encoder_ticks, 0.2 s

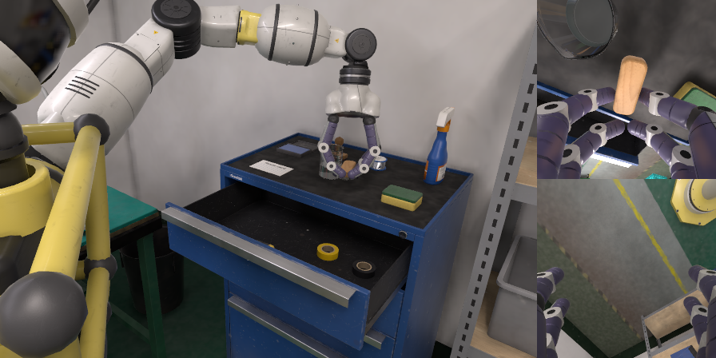R joints 13 126 3 94 -53 102 95, 451 -753 448, 0 0 -100, 0 100 0, 202, tips 29 -117 235, 29 116 235, -29 116 235, -29 -116 235. L joints -47 140 39 73 -40 85 -13, 767 489 244, -11 -21 -97, 89 -46 0, 32, tips 30 28 234, 29 -29 234, -29 -15 229, -29 15 229. Torso joints 442. Camera 231 -465 688, 28 87 -40, 95 -30 1
2199,3479,2083,3121,1447,3212,3134,202,29,-117,235,29,116,235,-29,116,235,-29,-116,235,1519,3646,2487,2879,1594,3010,1901,32,30,28,234,29,-29,234,-29,-15,229,-29,15,229,442

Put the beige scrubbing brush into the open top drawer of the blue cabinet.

2199,3480,2083,3122,1447,3212,3134,202,29,-117,235,29,116,235,-29,116,235,-29,-116,235,1568,3612,2479,2977,1582,3000,1922,17,29,18,231,29,-14,229,-29,-15,229,-29,15,229,442
